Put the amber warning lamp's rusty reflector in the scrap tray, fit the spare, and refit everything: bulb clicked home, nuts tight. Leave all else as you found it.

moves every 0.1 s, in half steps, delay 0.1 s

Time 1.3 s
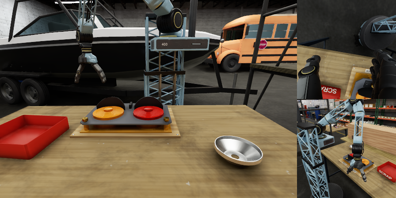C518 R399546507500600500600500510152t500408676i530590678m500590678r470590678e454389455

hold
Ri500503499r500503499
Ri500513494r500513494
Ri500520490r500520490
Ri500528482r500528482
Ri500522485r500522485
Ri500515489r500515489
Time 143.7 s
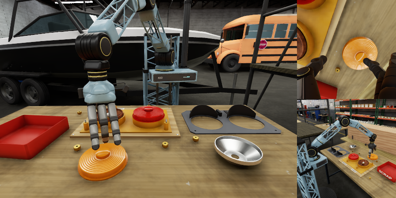C518 R456565373500600499535499406108t500429676i530625657m500561678r470625657e492437465

R494496536t500509500m500488500
R496496535502502499500t500509500m500488500
R494496536t500509500m500488500
R495498538t500509500m500488500
R494496536t500509500m500488500
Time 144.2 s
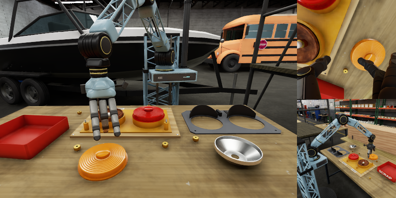C518 R454564383500600499534499406079t500441676i530625657m500543678r470625657e492430471

R494498536t500509500m500488500
R494498536t500510500m500495500
R495500538t500511500m500495500
R495500538500502500500t500512500m500498500
R494500536t500512500
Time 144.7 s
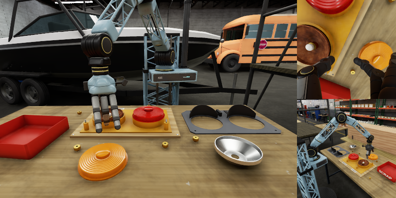C518 R453564393500600499534499406054t500454676i530625657m500531678r470625657e491425477

R494498536t500512500
R494500536t500503499i500499501m500495499r500499501
R494500536503502501500t500508498i500497503m500484496r500496503
R494498536t500502500i500499500m500501500r500499500
R494500536t500504500m500498500
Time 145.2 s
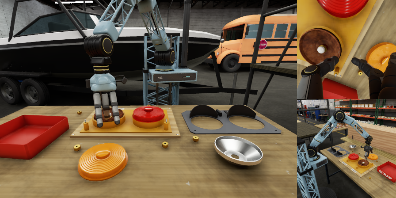C518 R451564403500600500533500405033t500466675i530623658m500522676r470622659e491421482

R495500538i500502498m500509502r500503497
R494498536
R495498538
R494500536
R494500536500502500500
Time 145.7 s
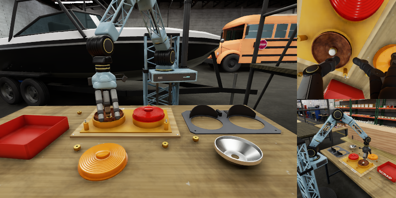C518 R450564413500600500533500405038t500468675i530625657m500529678r470625657e490417487

R494500536
R495502538
R494504536
R494508529
R497514523
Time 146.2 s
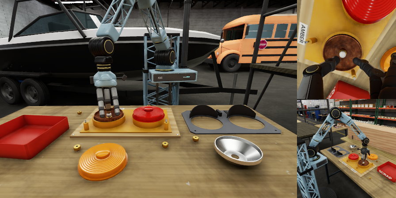C518 R448565422500600499532500405038t500468675i530625657m500530678r470625657e490413492

R500512512
hold
hold
hold
R500514500
R501530502
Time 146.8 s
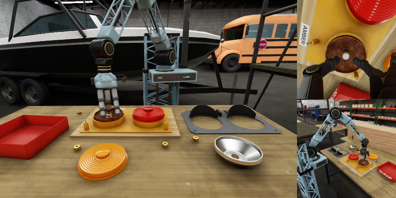C518 R448566424500600500532500405038t500468675i530625657m500530678r470625657e489413493

R501540502
R500538500500502500500
R500534500
R500528500
R500514500
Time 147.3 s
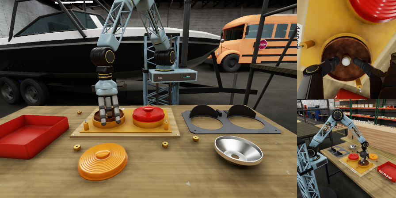C518 R448576425500600500531500405038t500468675i530625657m500530678r470625657e487418488

R500504500
hold
hold
Rt500503500m500497500
Rt500506500m500494500
Rt500509500m500490500
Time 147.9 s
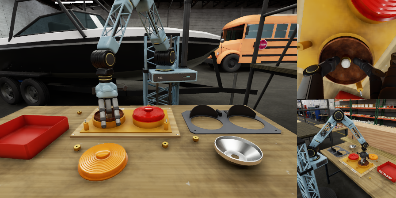C518 R448577424500600500531500405036t500469675i530625657m500529678r470625657e486419487

Rt500511500m500489500
Rt500505498i500497502m500491497r500498502
Rt500516493i500493506m500476488r500496504
Rt500527487i500493506m500460477r500493506
Rt500529486i500492506m500459476r500492506
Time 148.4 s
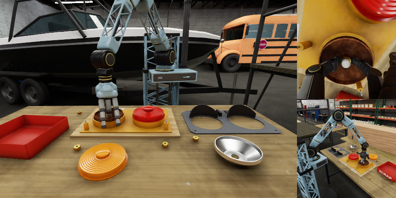C518 R448578425500600500531500405024t500474675i530621660m500521677r470622659e486419487

Rt500531486i500492506m500457477r500492506
Ri500492506r500492506
Ri500492505r500492505
Ri500492505m500457476r500492505
Ri500492505r500492505
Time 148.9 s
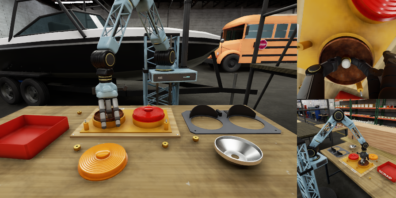C518 R448578425500600500531500405023t500475675i530609669m500521677r470610668e486419487

R500494500i500492505r500492505
R500488500i500492505r500492504
R500480500i500493503r500491504
R500474500i500496502r500492504
R501478502
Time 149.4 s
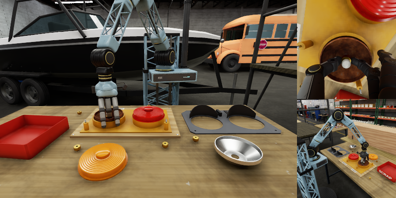C518 R448575424500600500531500405023t500475675i530598675m500521677r470598674e486418488

R500484500i500497501
R500484500
R500482500
R500478500
R500466500
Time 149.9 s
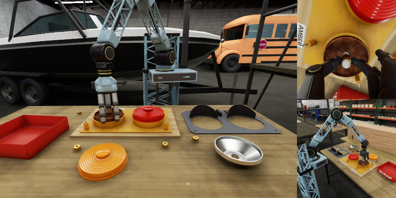C518 R448570424500600500531500405023t500475675i530594676m500521677r470594676e488415491

R490458483
R472458454500502500500
R455470429502506499500
R445480416502506499500
R443488413500506500500
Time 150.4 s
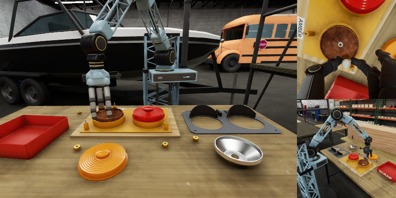C518 R441561414500600500528500404023t500475675i530594676m500521677r470594676e488416490

R442494411498506501500
R444502410498506501500
R443512413498506501500
R445526416498506501500
R448542421498506501500
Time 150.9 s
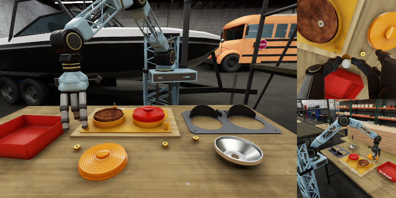C518 R426561390501600501523501403023t500475675i530594676m500521677r470594676e480432476

R451552427499504503500
R454556432499504503500
R463552443498504501500
R476546461
R488538479
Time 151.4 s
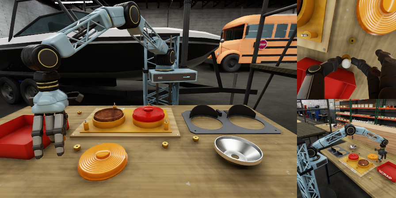C518 R414575372501600501519501402023t500475675i530594676m500521677r470594676e472458462

R495534491
R499526498
hold
hold
hold
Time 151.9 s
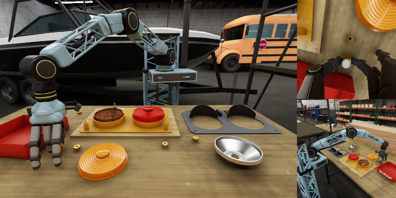C518 R413581370500600501519501402023t500475675i530594676m500521677r470594676e470465459

hold
R500502500
R500504500
R500508500
R500508500
R500508500
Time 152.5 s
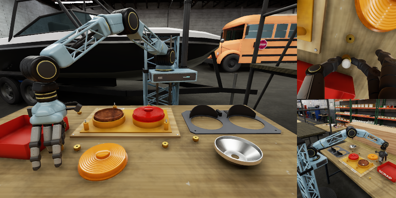C518 R413582370500600500519500402023t500475675i530594676m500521677r470594676e470465459

R500506500
R500506500
hold
hold
R500500500
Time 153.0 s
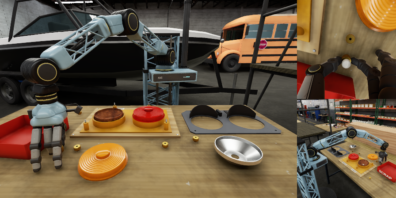C518 R413583370500600500519500402023t500475675i530594676m500521677r470594676e470466459

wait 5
Rt500516494m500477490
R500500500500498500500t500501500m500499500
R500500500500496500500t500499500m500500501
R500500500500494500500m500499500
R500500500500494500500t500499500m500500499
R500498500500496500500m500500499
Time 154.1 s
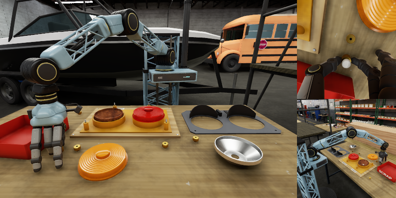C518 R413583370500600500522500402027t500473675i530594676m500524678r470594676e469466459

R500488500t500496500i500502499m500505500r500502499
R500474500t500490500i500515492m500511500r500515492
R501462502t500488500i500517491m500512500r500517491
R501456502t500492500i500517490m500508500r500517490
R503452505t500497500i500515490r500516489
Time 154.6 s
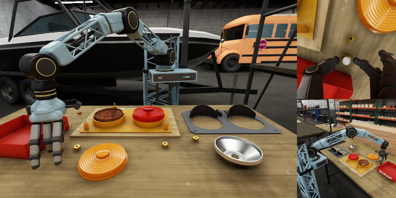C518 R413579370500600500524500403043t500466676i530605671m500532677r470605671e470463460

R508450514500498500500i500513490r500514490
R525448538i500511492r500511492
R541452564500498500500
R551458581500496500500i500504497r500502498
R556468590500496500500i500501499
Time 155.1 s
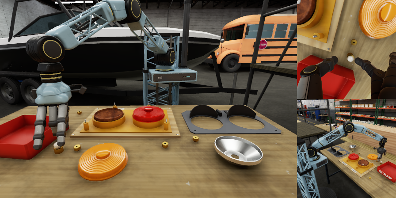C518 R418566378500600500525500403050t500462676i530624658m500535677r470624658e474447467

R560478592502496499500r500503498
R561486594502496499500
R560492592r500502498
R560494592501496497500r500501499
R560496592
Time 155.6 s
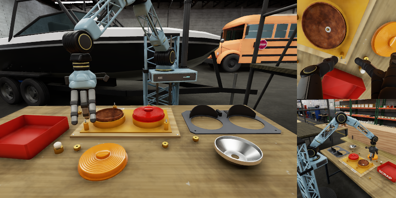C518 R434560402499600499528499404050t500462676i530625657m500535677r470624657e484423483

R556496590502496499500
R548496572
R535496551502498499500
R519500528
hold
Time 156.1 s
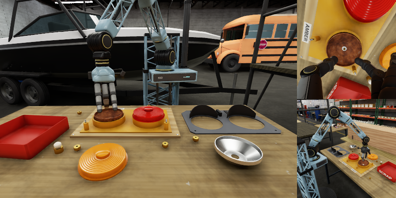C518 R447559423500600498531499405050t500462676i530625657m500535677r470625657e491410496

R500500500
hold
Rm500501501
Rt500489502i500499500m500511502
Rt500462502i500498502m500536502r500498502
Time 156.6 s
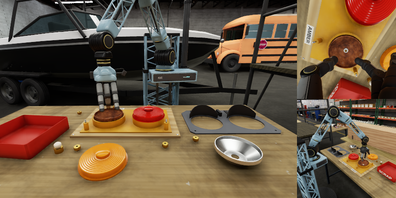C518 R448559424500600499531499405050t500462676i530625657m500536678r470625657e491410497

Rt500436492i500496502m500564491r500495502
Rt500433482i500495502m500567483r500497501
Rt500449479m500550481r500497501
Rt500470483m500527486r500499500
Rt500485490
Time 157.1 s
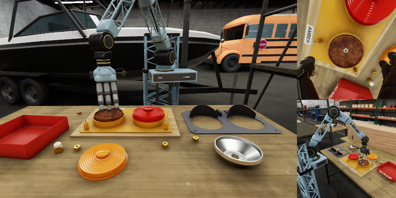C518 R448559424500600499531499405152t500391664i530618660m500612665r470620659e491410497

hold
R500502500t500511509i500498501m500500499r500498501
R500516500t500519514i500494503m500495502r500494503
R501532502t500512510i500491506m500491505r500491506
R501542502t500509507i500489507m500490507r500489507
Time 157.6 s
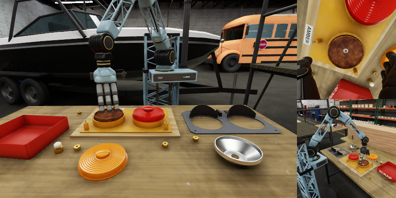C518 R448562424500600499531499405152t500393667i530614663m500615662r470615662e491411496

R500542500t500507504i500489508m500489508r500488508
R500538500t500510506i500489508m500489508r500490507
R500532500t500507504i500489508m500488508r500490507
R500518500t500503502i500488507m500488508r500490507
Rt500503502i500489505m500488506r500489507
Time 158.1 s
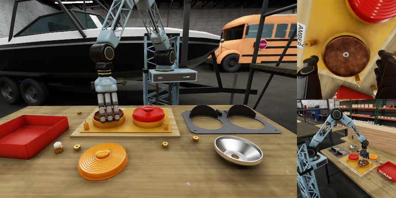C518 R448571424500600499531499405152t500404674i530598674m500599673r470600672e488415491

Ri500494503m500495503r500495503
Rt500503502i500497502m500495502r500495503
Rt500504501i500497501m500497501r500495501
Rt500507501i500494501m500493501r500491502
Rt500510500i500491500m500491500r500489500
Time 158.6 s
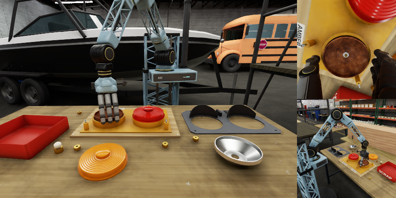C518 R448572424500600499531499405152t500408676i530589678m500589678r470590678e487416491

Rt500508500i500490500m500489500r500489500
Rt500508499i500489499m500489499r500490499
Rt500509500i500489500m500490500r500490500
Rt500504501i500496500m500501500r500496500
Rt500497501i500496500r500496500
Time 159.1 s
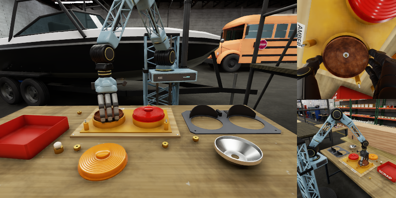C518 R448572424500600499531499405136t500417675i530573678m500577677r470573678e487416491

Rt500503502i500498500m500494501r500498500
Rt500510503i500495501m500490502r500495501
Rt500517503i500493501m500488501r500493501
Rm500490501
Rt500518503i500491501m500488501r500492501
Rr500491501
hold
Rm500488502r500492501
R500488500
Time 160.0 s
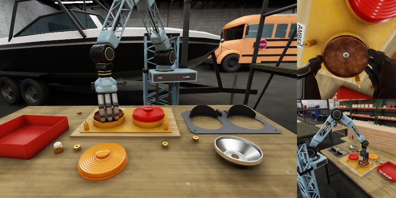C518 R448572424500600499531499405135t500417676i530571678m500576678r470570678e488416491

R500474500
R500462500
R500456500
R491446496500498500500
R479440492
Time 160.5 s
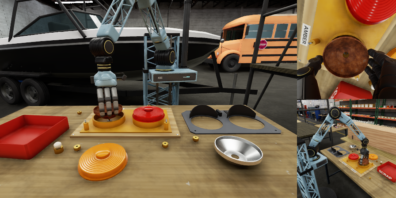C518 R448563424500600499531499405135t500418676i530571678m500576678r470570678e490412494

R450448479500494500500
R421468466500490500500
R404486460500488500500
R401494459500488500500
R403498458500488500500
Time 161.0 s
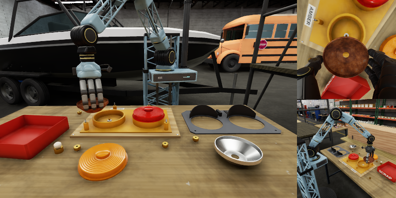C518 R430554417500600499539499408135t500418676i530571678m500576678r470570678e484414495

R403502458500488500500
R403504458500490500500
R404502460498490501500
R404504460498488501500
R403504458498488501500
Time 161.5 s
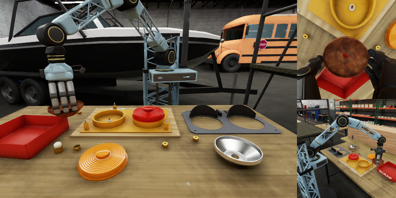C518 R404554406501600500548499412135t500418676i530571678m500576678r470570678e469430487

R403504458498488501500
R405504459499488503500
R415504463499490503500
R423504465498492501500
R431502471498492501500
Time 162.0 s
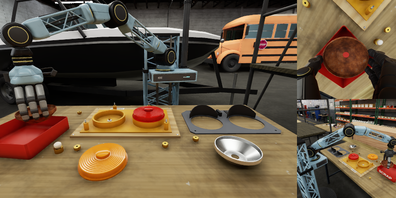C518 R379555395501600500557499418135t500418676i530571678m500576678r470570678e454453479

R442502477498492501500
R461500481
R483500491499498503500
hold
hold
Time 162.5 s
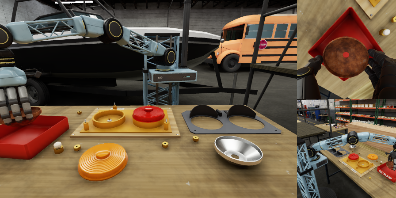C518 R368556391501600499561499421135t500418676i530571678m500576678r470570678e447473474

hold
R499524498
R501546497
R501554497
R501548497
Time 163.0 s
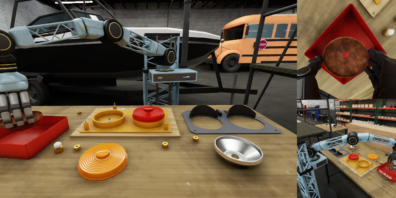C518 R368562390501600499561499421135t500418676i530571678m500576678r470570678e447474474

R502542499
R502544499
R500542500m500487502
R501534502
R500518500498500501500
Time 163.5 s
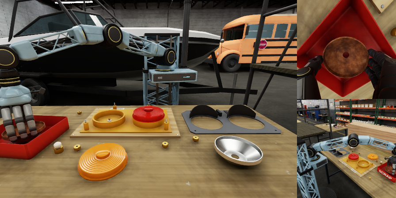C518 R368574390501600500561499421135t500418676i530571678m500576678r470570678e446480473

hold
hold
R500502500500502500500t500513503i500494501m500490502r500494501
R501502502500504500500t500504501i500498500m500497501r500498500
R501502502499506498500t500499500i500501500m500501500r500501500
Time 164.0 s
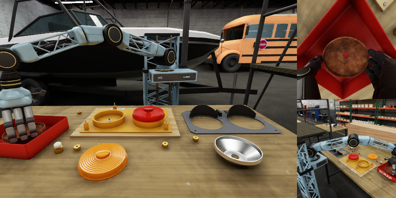C518 R368575390500600499560499420135t500417676i530571678m500576678r470570678e446480473

R500502500499506498500
Ri500501500m500501500r500501500
R500500500500504500500t500499500i500501500m500501500r500501500
R501486502t500498500i500503500m500503500r500503500
R501472502t500495500i500510500m500506500r500510500
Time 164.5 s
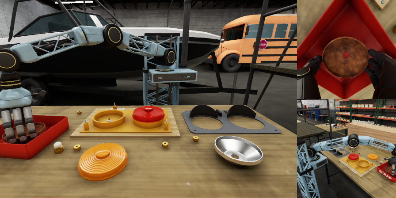C518 R368575390501600499557499418140t500415676i530572678m500578678r470572678e446480473

R500460500t500494500i500512500m500508500r500512500
R504456500t500493500i500513500m500507501r500514500
R530458496500502500500t500496500i500508500m500506500
R559464490t500499500
R588474484500502500500t500501500m500501500
